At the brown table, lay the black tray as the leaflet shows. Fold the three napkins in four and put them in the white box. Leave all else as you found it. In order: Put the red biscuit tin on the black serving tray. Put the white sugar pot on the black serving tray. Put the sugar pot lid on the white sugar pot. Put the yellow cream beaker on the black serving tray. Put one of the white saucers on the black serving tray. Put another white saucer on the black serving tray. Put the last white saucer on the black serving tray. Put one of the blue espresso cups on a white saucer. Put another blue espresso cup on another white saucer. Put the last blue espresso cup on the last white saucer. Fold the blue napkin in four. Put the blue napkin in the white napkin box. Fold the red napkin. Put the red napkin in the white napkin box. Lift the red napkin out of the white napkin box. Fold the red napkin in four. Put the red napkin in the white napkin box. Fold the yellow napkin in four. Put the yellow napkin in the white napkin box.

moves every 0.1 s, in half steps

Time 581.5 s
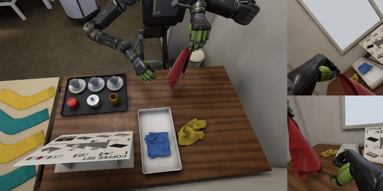C563 R515656364572569495513479403031t515524624i521570625m504570625r487571622l472573609e417641436 L554606364498583444503556583000t513456625i522449626m505449627r487453622l473451610e630601420

hold
hold
hold
hold
hold
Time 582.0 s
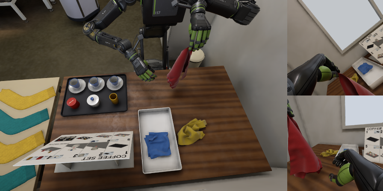C563 R515656364572569495513479403031t515524624i521570625m504570625r487571622l472573609e417641436 L554606364498583444503556583000t513456625i522449626m505449627r487453622l473451610e630601420

hold
hold
hold
hold
hold
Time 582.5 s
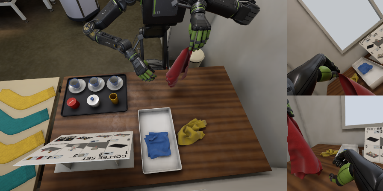C563 R515656364572569495513479403031t515524624i521570625m504570625r487571622l472573609e417641436 L554606364498583444503556583000t513456625i522449626m505449627r487453622l473451610e630601420

hold
hold
hold
hold
hold
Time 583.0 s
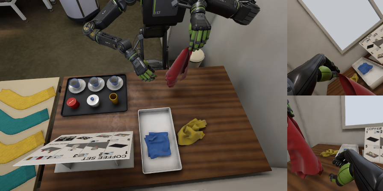C563 R515656364572569495513479403031t515524624i521570625m504570625r487571622l472573609e417641436 L554606364498583444503556583000t513456625i522449626m505449627r487453622l473451610e630601420

hold
hold
hold
hold
hold
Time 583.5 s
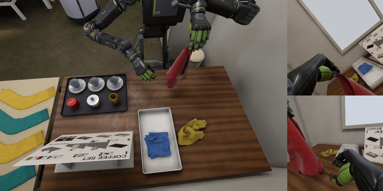C563 R515656364572569495513479403031t515524624i521570625m504570625r487571622l472573609e417641436 L554606364498583444503556583000t513456625i522449626m505449627r487453622l473451610e630601420

hold
hold
hold
hold
hold
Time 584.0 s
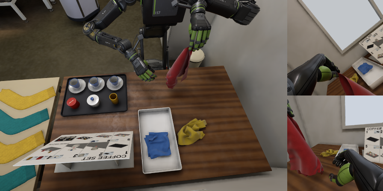C563 R515656364572569495513479403031t515524624i521570625m504570625r487571622l472573609e417641436 L554606364498583444503556583000t513456625i522449626m505449627r487453622l473451610e630601420

hold
hold
hold
hold
hold
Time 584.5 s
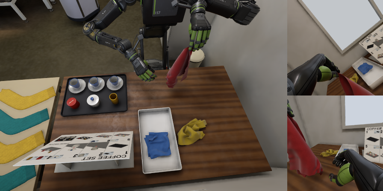C563 R515656364572569495513479403031t515524624i521570625m504570625r487571622l472573609e417641436 L554606364498583444503556583000t513456625i522449626m505449627r487453622l473451610e630601420

hold
hold
hold
hold
hold
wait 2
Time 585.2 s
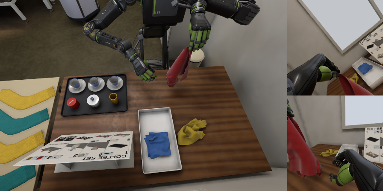C563 R515656364572569495513479403031t515524624i521570625m504570625r487571622l472573609e417641436 L554606364498583444503556583000t513456625i522449626m505449627r487453622l473451610e630601420

hold
hold
hold
hold
hold
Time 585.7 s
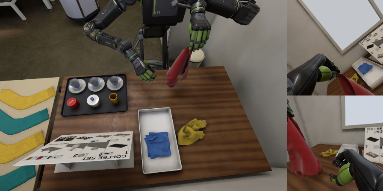C563 R515656364572569495513479403031t515524624i521570625m504570625r487571622l472573609e417641436 L554606364498583444503556583000t513456625i522449626m505449627r487453622l473451610e630601420

hold
hold
hold
hold
hold
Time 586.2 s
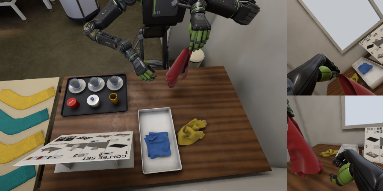C563 R515656364572569495513479403031t515524624i521570625m504570625r487571622l472573609e417641436 L554606364498583444503556583000t513456625i522449626m505449627r487453622l473451610e630601420

hold
hold
hold
hold
hold
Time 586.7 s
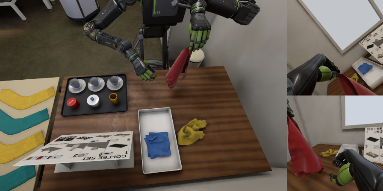C563 R515656364572569495513479403031t515524624i521570625m504570625r487571622l472573609e417641436 L554606364498583444503556583000t513456625i522449626m505449627r487453622l473451610e630601420

hold
hold
hold
hold
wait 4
R503498503499500503500 L500498500
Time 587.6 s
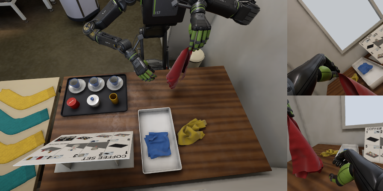C563 R515656364572569495513479403031t515524624i521570625m504570625r487571622l472573609e417641436 L554606364498583444503556583000t513456625i522449626m505449627r487453622l473451610e630601420

R506496504500500504500 L499498496500498500500
R509496507499498509500 L499500492500496500500
R512494508496496512500m500499500r500499500l500499500 L497502488500494500500
R514492509494496517500 L496502484500494500500
R518492512494496522500t500501500 L495504481500494500500
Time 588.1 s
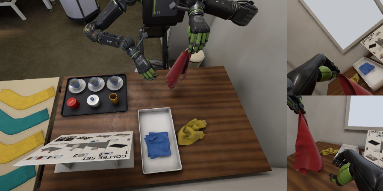C563 R517655365565576494517478404031t515524624i521570625m504569625r487570622l472572609e419641433 L553606361500583444500556583000t513456625i522449626m505449627r487453622l473451610e627601418

R523494515492496524500t501505499i500498500m500499500 L495504476500492500500
R526492516491496527500t500501500m500499500r500499500l500499500 L494504474498490501500
R524492516491494527500t501505499m500498499 L492504473498490501500
R524492518489494526500t500498500i500501500m500499500r500499500l500498500 L492504473500490500500
R524492516489496526500t500504500i500498500m500498500r500499500 L492504473499490498500
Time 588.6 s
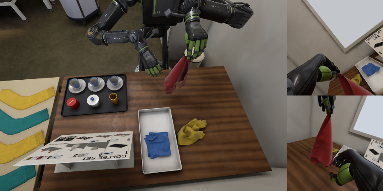C563 R522654369543590489528475407026t515527624i521568625m504568625r487569622l472570609e426640425 L551608352505583445492556583000t513456625i522449626m505449627r487453622l473451610e621601414

R524492516489496526500t500497500i500501500m500501500r500499500 L492504473499490498500e474496489
R524494516489496526500t500505499i500497499m500499499 L492504473498490501500e472494489
R526492516487496527500t500498500i500501500m500501500r500499500 L492504475498490501500
R527492515487496527500t500504500i500498500m500498500 L493502477500492500500
R529494512486496525500t501510498i500495499m500497500 L496502478500492500500
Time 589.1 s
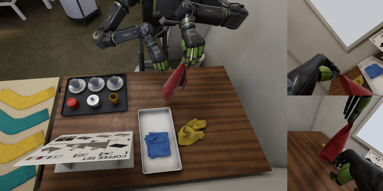C563 R528653372520596479538473412022t515530624i521566625m504567625r487567622l472570609e436639415 L549610344511583445485556582000t513456625i522449626m505449627r487453622l473451610e613601411

R530496510485496523500t502518495i499491498m500495499 L497502482498494501500
R532494509485496523500t500495501i500501500m500501500 L495502487498496501500
R533494508485496523500i500504502m500502501e545482467 L497500493500496500500
R533496506485496523500e548482470 L500498496
R532496505485496523500
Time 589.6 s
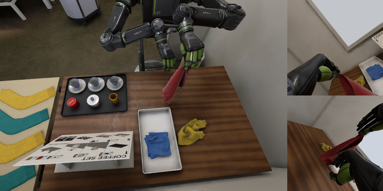C563 R536652373501594466548470417023t515528624i521566626m504566625r487567622l472570609e449636406 L548611341512583446482556581000t513456625i522449626m505449627r487453622l473451610e609601410

R535496506485496521500 L501498502
R535494506484496519500
R533496506482496520500
R532496505482496520500
R532496505482498520500
